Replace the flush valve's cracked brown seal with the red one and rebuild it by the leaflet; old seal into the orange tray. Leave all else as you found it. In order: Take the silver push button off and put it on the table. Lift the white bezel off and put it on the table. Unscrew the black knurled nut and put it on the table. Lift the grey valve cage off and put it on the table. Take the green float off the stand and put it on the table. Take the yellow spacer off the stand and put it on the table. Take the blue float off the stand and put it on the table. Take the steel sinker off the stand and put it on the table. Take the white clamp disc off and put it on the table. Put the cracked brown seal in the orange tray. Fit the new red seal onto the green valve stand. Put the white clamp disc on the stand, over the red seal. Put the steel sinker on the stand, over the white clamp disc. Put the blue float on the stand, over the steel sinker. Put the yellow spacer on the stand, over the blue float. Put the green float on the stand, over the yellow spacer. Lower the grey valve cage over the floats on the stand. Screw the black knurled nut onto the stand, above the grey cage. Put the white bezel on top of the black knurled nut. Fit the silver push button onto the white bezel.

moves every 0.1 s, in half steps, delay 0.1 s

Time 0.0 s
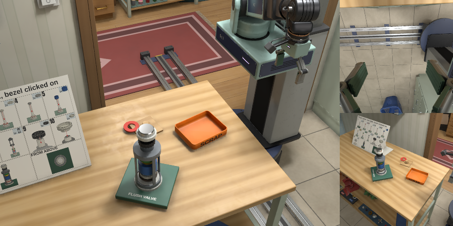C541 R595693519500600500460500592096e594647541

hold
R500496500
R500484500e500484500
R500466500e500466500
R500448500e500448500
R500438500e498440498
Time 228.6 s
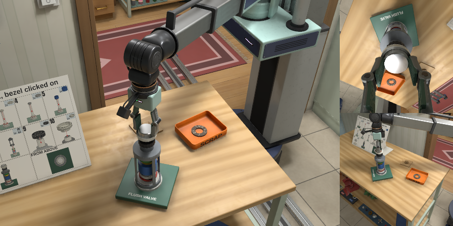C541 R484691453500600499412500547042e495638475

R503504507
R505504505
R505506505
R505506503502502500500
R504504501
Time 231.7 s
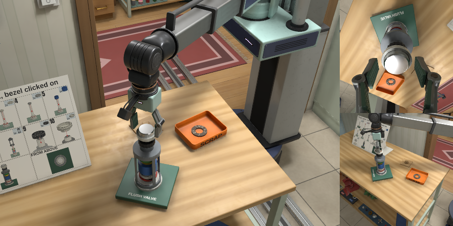C541 R484691452500600500411500546063e495639474

R510454522
R523450545
R536454571
R545462585
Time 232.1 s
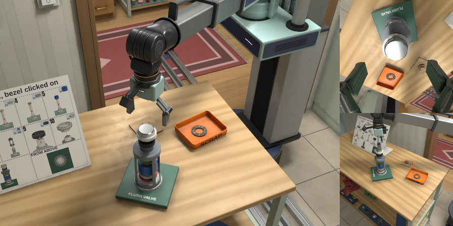C541 R486683457500600500411500546096e497633477

R547470589
R544476583
R535480569
R526486550
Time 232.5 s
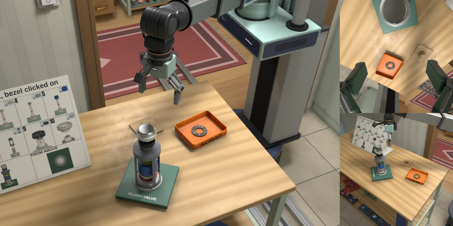C541 R494678472500600500411500546096e504628491

R516492530
hold
hold
hold
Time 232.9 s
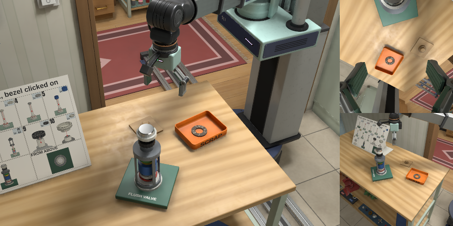C541 R496677477500600500411500546096e508626498

hold
hold
hold
hold
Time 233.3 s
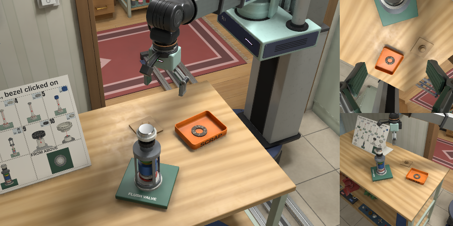C541 R496677477500600500411500546096e508626498

hold
hold
hold
hold
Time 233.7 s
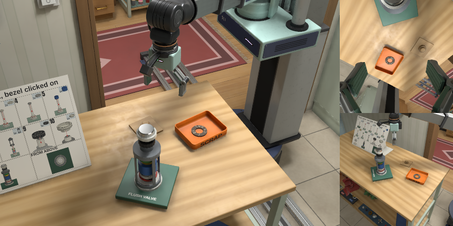C541 R496677477500600500411500546096e508626498

done
